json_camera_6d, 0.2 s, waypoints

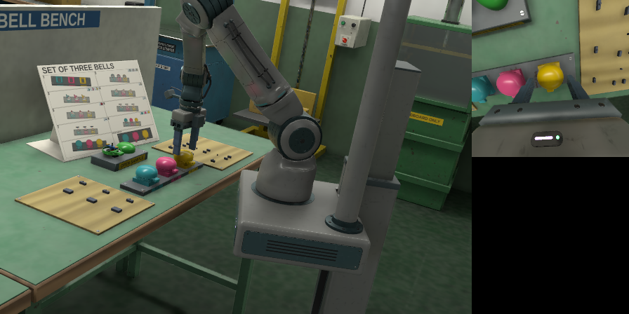R -153 -27 1657, -16 93 32, 53 -20 82, 67. Base. Camera 595, 15 -93 -32
{"arm": {"position": [-0.153, -0.027, 1.657], "rotation": [-0.833, -0.303, 0.464, 0.531, -0.197, 0.824], "gripper": 0.067}, "base": [0.000, 0.000, 0.000]}

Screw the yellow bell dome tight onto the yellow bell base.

{"arm": {"position": [-0.144, -0.067, 1.643], "rotation": [-0.833, -0.302, 0.464, 0.531, -0.197, 0.824], "gripper": 0.067}, "base": [0.000, 0.000, 0.000]}
